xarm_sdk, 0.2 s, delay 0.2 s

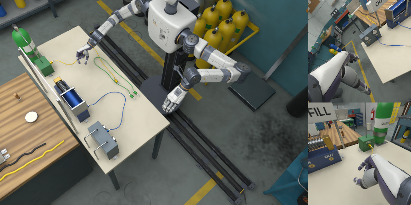R 581 -298 95, 45 46 -76, 71 -70 0, 16, tips 15 25 125, 15 68 125, 6 44 75, -10 40 66, -21 39 59. L 400 420 318, 0 0 -100, -100 0 0, 96, tips 15 12 123, 21 -106 124, 4 -106 125, -13 -107 122, -28 -104 102. Base. Camera 970 803 1567, -35 -32 -88, -75 65 6
right.set_servo_cartesian([581.0, -297.9, 94.6, 179.6, -40.2, 45.7])
right.set_gripper_position(137)
right.move_thumb(14.5, 25.4, 124.8)
right.move_index(15.3, 67.9, 125.4)
right.move_middle(6.4, 43.9, 74.5)
right.move_ring(-9.8, 39.9, 66.0)
right.move_little(-21.5, 39.0, 59.5)
left.set_servo_cartesian([400.4, 419.5, 317.6, 180.0, -0.1, -89.9])
left.set_gripper_position(850)
left.move_thumb(15.0, 12.0, 123.1)
left.move_index(21.1, -105.7, 124.2)
left.move_middle(4.0, -106.2, 125.3)
left.move_ring(-12.5, -106.9, 121.5)
left.move_little(-28.1, -104.4, 102.2)
base.move(0.0, 0.0, 0.0)

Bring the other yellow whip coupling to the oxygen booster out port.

right.set_servo_cartesian([523.0, -217.5, 92.2, 180.1, -40.5, 62.9])
right.move_thumb(14.6, 25.2, 124.8)
right.move_index(15.0, 67.9, 125.4)
right.move_middle(6.3, 43.3, 74.0)
right.move_ring(-9.9, 39.9, 65.9)
right.move_little(-20.8, 39.1, 59.0)
left.set_servo_cartesian([400.3, 419.4, 317.8, 180.0, 0.0, -89.9])
